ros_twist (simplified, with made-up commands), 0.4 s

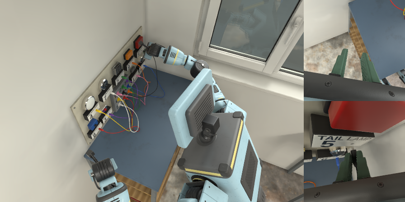R 735 -542 290, 59 -53 -62, -1 -77 64, 11. L 527 339 311, 35 -23 -91, -56 -83 0, 28. Base. Camera 177 586 1279, 25 -57 -78, -91 -42 1

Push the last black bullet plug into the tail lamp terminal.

right_twist: {linear: {x: 0.039, y: 0.001, z: 0.001}, angular: {x: 0.00, y: 0.00, z: 0.00}}
right_gripper: {position: 0.000}
left_twist: {linear: {x: 0.000, y: 0.000, z: 0.000}, angular: {x: 0.00, y: 0.00, z: 0.00}}
left_gripper: {position: 0.028}
cmd_vel: {linear: {x: 0.000, y: 0.000}, angular: {z: 0.000}}
